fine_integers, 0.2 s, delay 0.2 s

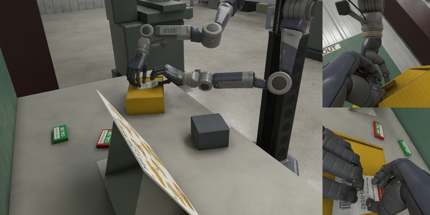R 653 -123 894, 0 0 -100, 80 61 0, 30, tips 15 24 124, 21 69 125, 4 69 124, -13 72 121, -27 74 109. L 587 -100 904, 69 -53 -50, -39 30 -87, 21, tips 15 -28 124, 21 -64 126, 4 -64 125, -12 -64 122, -28 -65 109. Base. Camera 1038 1020 1380, -34 -82 -46, -91 42 -6
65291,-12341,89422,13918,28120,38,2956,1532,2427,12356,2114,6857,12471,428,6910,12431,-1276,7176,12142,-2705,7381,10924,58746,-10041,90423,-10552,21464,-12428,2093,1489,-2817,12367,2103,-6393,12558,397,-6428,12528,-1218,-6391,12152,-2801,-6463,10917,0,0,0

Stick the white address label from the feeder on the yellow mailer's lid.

65120,-12463,88233,13884,28171,2,2316,1530,2931,12305,2026,6753,12464,425,6829,12460,-1278,7171,12145,-2710,7363,10924,57275,-9367,90237,-10588,21505,-12387,2584,1532,-2319,12473,2102,-6387,12574,399,-6459,12539,-1217,-6515,12176,-2745,-6707,10918,-5,9,3
